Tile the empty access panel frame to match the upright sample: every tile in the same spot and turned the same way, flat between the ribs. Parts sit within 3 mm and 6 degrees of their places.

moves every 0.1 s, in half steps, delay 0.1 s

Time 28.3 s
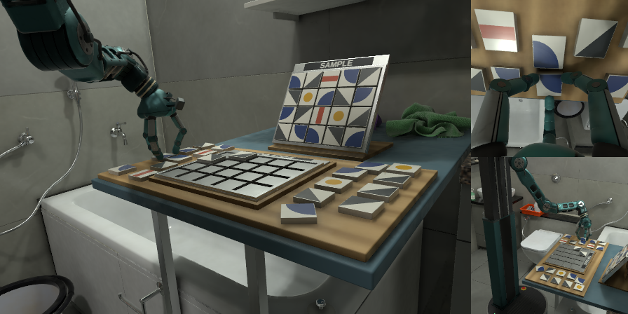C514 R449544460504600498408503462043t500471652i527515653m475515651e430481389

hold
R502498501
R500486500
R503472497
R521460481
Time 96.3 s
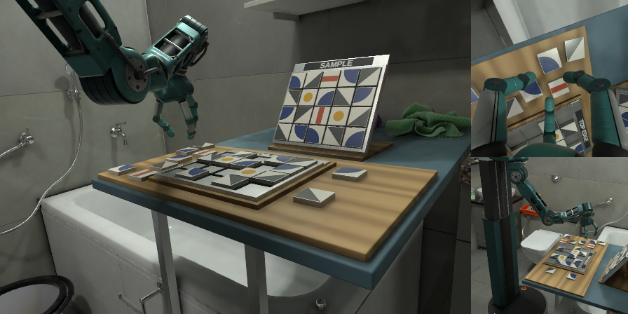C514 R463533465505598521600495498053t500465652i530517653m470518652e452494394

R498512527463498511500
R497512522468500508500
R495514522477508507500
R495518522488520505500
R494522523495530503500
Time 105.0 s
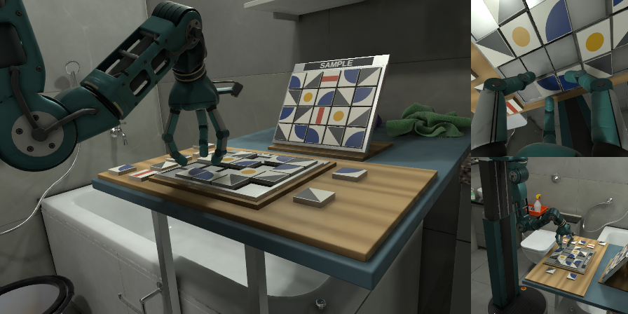C514 R477536412500600501497501400055t500465652i532518653m470518652e437512353

R456500603501472498500
R456500603503472497500
R456500603503472497500
R458500604503472499500
R459502600503472499500
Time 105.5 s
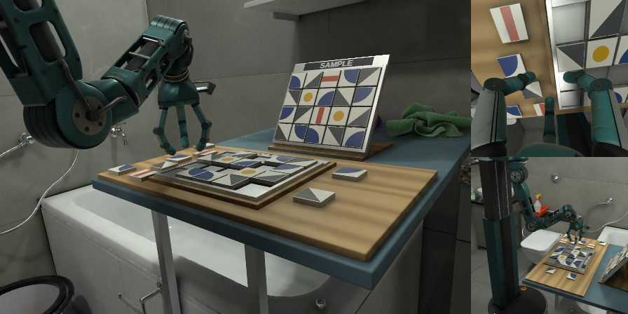C514 R466536440502600501523501403054t500465652i530518652m470518652e442508369

R467510582504478499500
R478516556504484499500
R489512528
hold
hold
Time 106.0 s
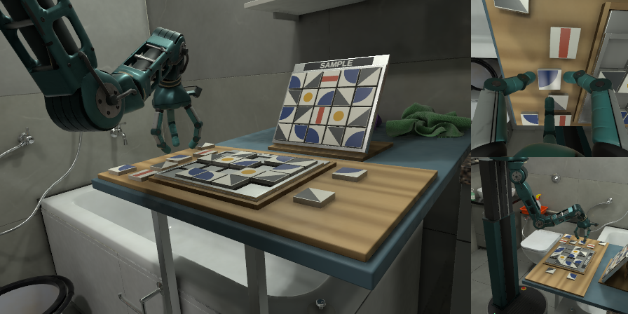C514 R460539453503600503534502406054t500465652i530518652m470518652e442505377

hold
hold
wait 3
R502500501
hold
hold
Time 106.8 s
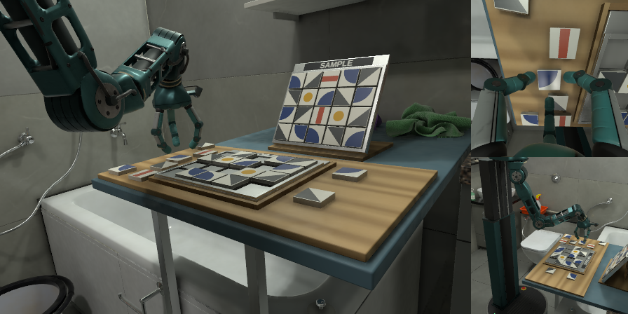C514 R461539453503600504534502406054t500465652i530518652m470518652e442505377

hold
R500512500500498500500
R498524499
R499526497
R500522500t500502500i498499500m502499500
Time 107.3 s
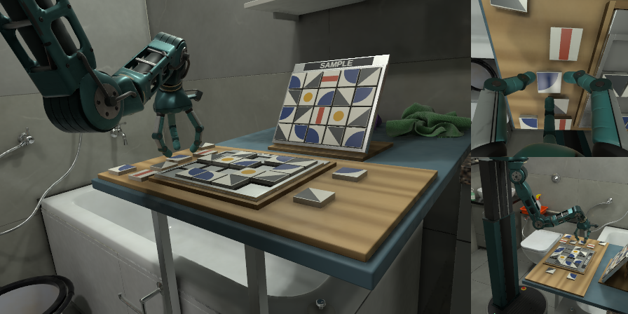C514 R461543453503600503535502406054t500465652i530518652m470518652e442506376

R500514500t500504500i496498500m504498500
R500508500t500504500
Rt500504500i496498500m499500500
Rt500504500i496498500
Rt500504500i496498500
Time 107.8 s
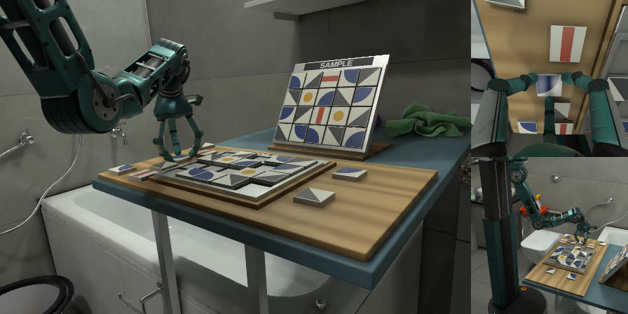C514 R461544453503600504535502406046t500470652i527515653m471517652e442506375

R500502500498500499500t500504500i501500500
Rt500502500
Rt500503499i495497498m504498499
Rt500505498i491495497m508496498
R501502498
R501500498
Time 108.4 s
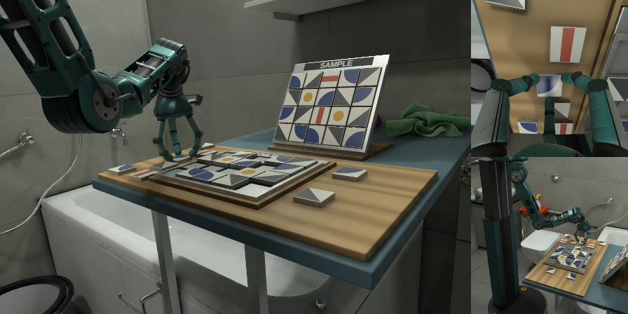C514 R461544453503600503535502406044t500472652i527515652m472516652e442506376

hold
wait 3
R500500500
R500498500
R500486500
R501472496
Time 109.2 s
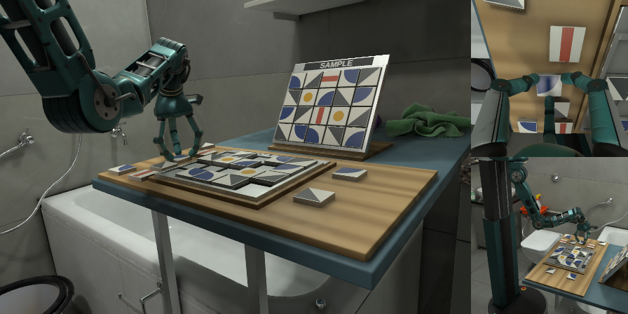C514 R461544452503600503535501406043t500472652i526515652m473516652e442506376

R509460480
R521458461500502500500
R533470437499502502500
R541484419497504501500
R545494414497504501500
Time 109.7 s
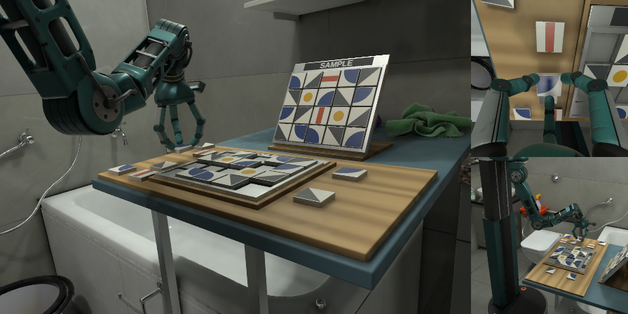C514 R466535442502600503534502406043t500472652i526515652m473516652e443507370

R544500417
R534504433497502501500
R524506451497502501500
R512504475
hold
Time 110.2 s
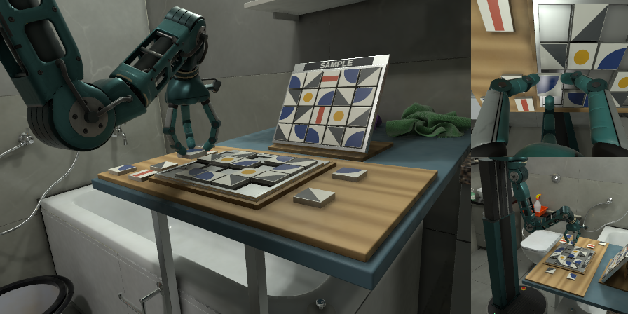C514 R475536425501600502532501405043t500472652i526515652m473516652e443510361

hold
hold
R502510501
R503518499498498499500
R501520498
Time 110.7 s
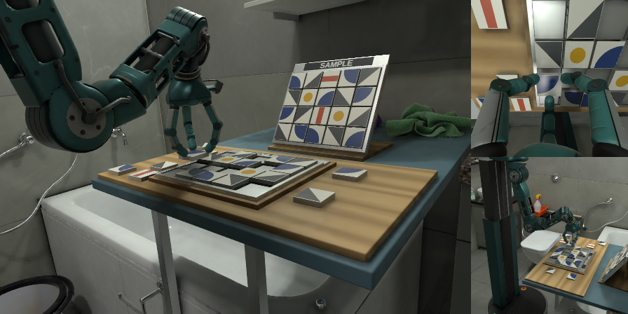C514 R475537424501600501532501405043t500472652i526515652m473516652e443510361

R500518500
R500516500
R500510500
R500506500
hold
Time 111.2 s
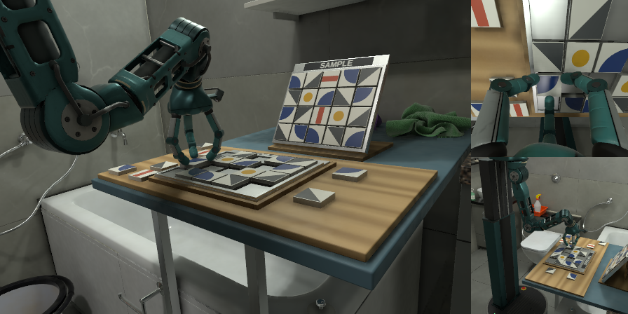C514 R475540424502600501533500405043t500472652i526515652m473516652e442510360

hold
hold
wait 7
Rt500499500i496498499m503498499
Rt500494501i501500500m500500499
Rt500490502i505503501m497502501
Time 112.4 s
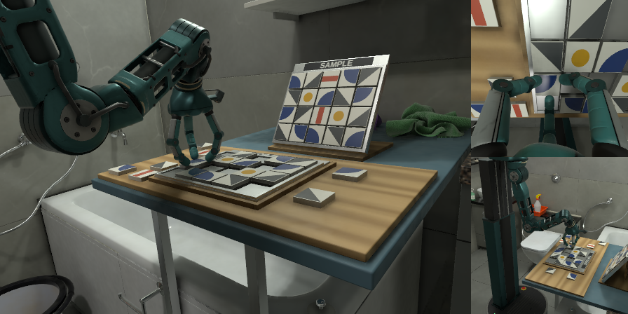C514 R475541424502600500532500405039t500475651i524514652m474515651e442510360

Rt500490502i506504501m496502501
Rt500492501i506503501
R500500500i503502500
Rt500499500
hold
R500498500t500501500
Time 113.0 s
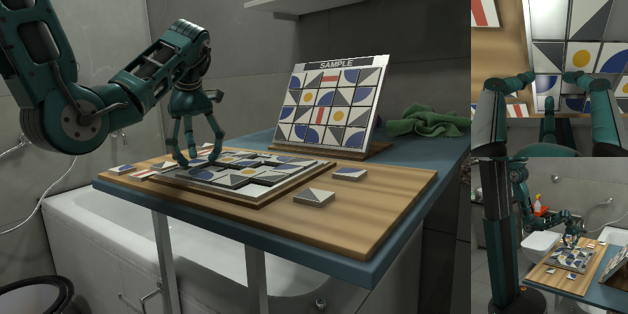C514 R475541424502600501533500405053t500464653i530517652m470517652e442510360

R500494500
R500486513
R498476533500502500500
R497478560500504500500
R498488584502506501500
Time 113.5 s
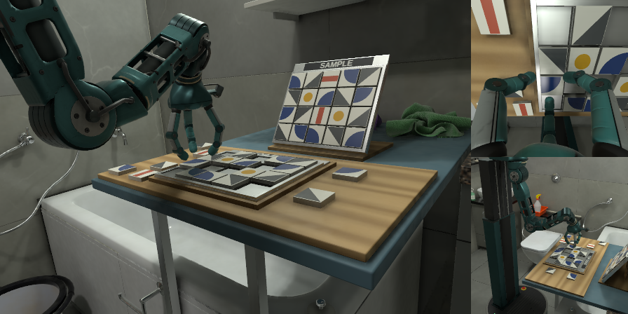C514 R475537431502600501531500405053t500465652i530517652m470517652e445508366

R498496598502506501500
R497498600503506499500
R497498600503506499500
R497500600503506499500
R497500600503506499500
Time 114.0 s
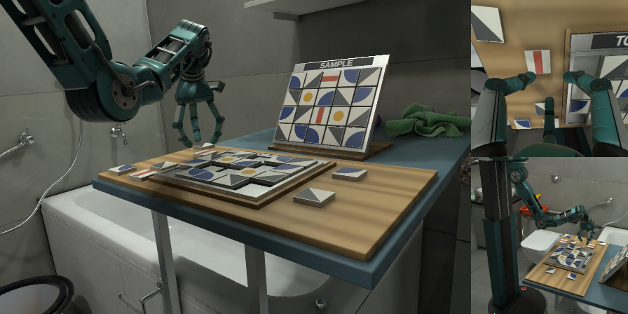C514 R474537457502600501526501403053t500465652i530517652m470517652e449501384

R496500602503506499500
R497500600503508499500
R498502598503508499500
R499508582
R499512561504504499500
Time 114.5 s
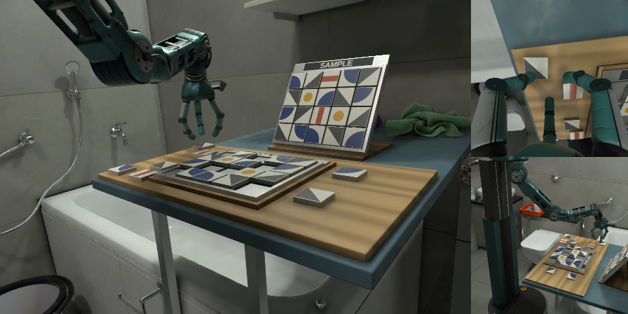C514 R473537483503600501520500402053t500465652i530517652m470517652e452486403

R501512536
hold
hold
R501500498501500498500
hold
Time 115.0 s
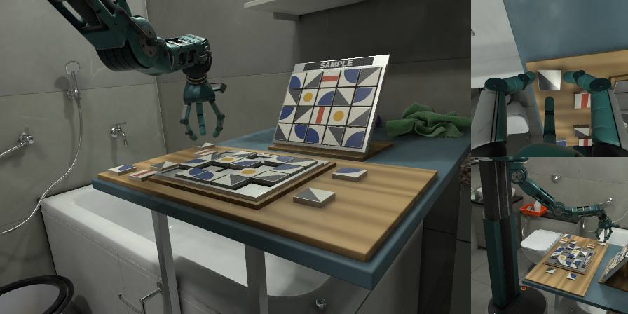C514 R473539487503600503519502402053t500465652i530517652m470517652e452482406

R500504500
R498516499
R499526497
R499526497
R501520498t500503500i497498500m503498500
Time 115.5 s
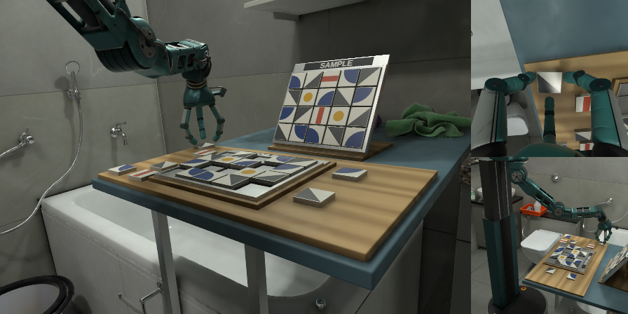C514 R473543487504600502519502402053t500465652i530517652m470517652e452483406

R500512500t500505500i496498500m504498500
R500508500t500505500i496498500m504498500
Rt500505500i496498500m499500500
Rt500506500i496498500
Rt500506500i495497500
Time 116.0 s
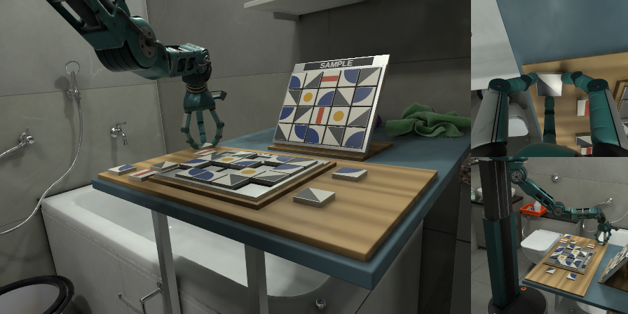C514 R473544487504600503519502402046t500470653i527515653m471517652e452483406

Rt500506500i499500500
R500504500t500503499i497498499m502499500
Rt500506497i492496497m506496498
R501502498t500507497i491495497m508495498
hold
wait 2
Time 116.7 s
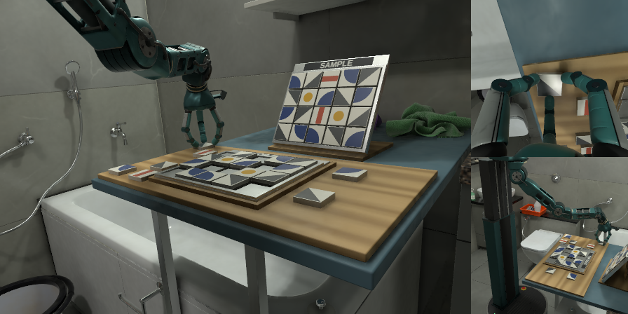C514 R473544487503600503519502402043t500472653i527515653m474515652e452483406

R500498500
R500486500
R500470494500498500500
R497458465
R494458435500496500500
